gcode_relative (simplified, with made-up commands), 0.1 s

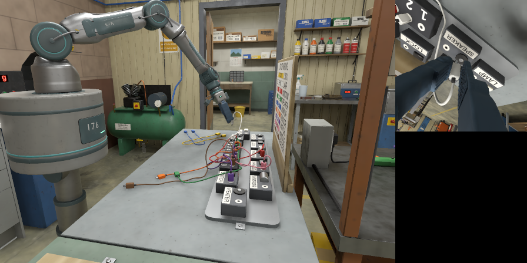R 626 438 985, 46 -11 -88, -25 94 -25, 15. Base. Camera 735 -749 1237, -22 94 -25, 97 22 -2

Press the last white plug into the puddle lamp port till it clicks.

G91 G1 X15.4 Y15.8 Z-3.1 A4.6 B-1.3 C-3.2 S0.0
